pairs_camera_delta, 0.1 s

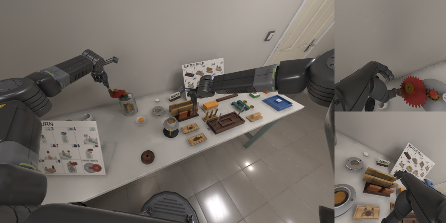R 142 -41 663, 0 69 72, -3 -72 69, 96, tips 15 -31 112, 21 125 112, 4 125 113, -13 126 109, -29 119 91. L -394 -172 727, 0 69 72, 57 59 -57, 26, tips 15 -26 124, 23 -68 125, 6 -67 125, -10 -40 66, -22 -39 59. Base. Head 7 46. Camera 652, 0 -69 -72

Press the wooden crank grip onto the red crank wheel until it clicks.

R: position x=+0 y=+0 z=+0 rotation rx=+0.0 ry=-0.1 rz=+0.1 thumb thumb_x=-1 thumb_y=+0 thumb_z=+0 index index_x=+0 index_y=+1 index_z=-1 little little_x=-1 little_y=+2 little_z=-3 | L: position x=+0 y=+2 z=-19 grip=+13 thumb thumb_x=+0 thumb_y=+9 thumb_z=+0 index index_x=+0 index_y=-8 index_z=+0 middle middle_x=+0 middle_y=-9 middle_z=+0 ring ring_x=+0 ring_y=+0 ring_z=-1 little little_x=+0 little_y=+0 little_z=+0 | base forward=+0 left=+0 turn_left=+0.0 | head pan=+0.0 tilt=-0.1
